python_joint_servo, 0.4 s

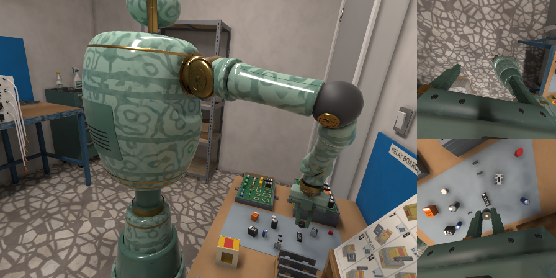R joints 10 90 -56 103 87 -51 24, 248 -515 76, 1 -1 -100, 17 -99 1, 20. L joints 106 80 -82 107 155 -141 84, 365 436 439, 0 -1 -100, 0 -100 1, 110. Torso joints 463. Base. Camera -448 -634 554, 74 59 -32, 64 -77 7
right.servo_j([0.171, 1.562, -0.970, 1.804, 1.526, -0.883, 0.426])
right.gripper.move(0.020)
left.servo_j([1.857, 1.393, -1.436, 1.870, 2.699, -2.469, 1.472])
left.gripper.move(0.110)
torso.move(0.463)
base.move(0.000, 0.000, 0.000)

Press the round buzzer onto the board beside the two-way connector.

right.servo_j([0.355, 1.313, -0.955, 1.901, 1.430, -1.281, 0.731])
right.gripper.move(0.000)
left.servo_j([1.858, 1.393, -1.436, 1.868, 2.701, -2.471, 1.472])
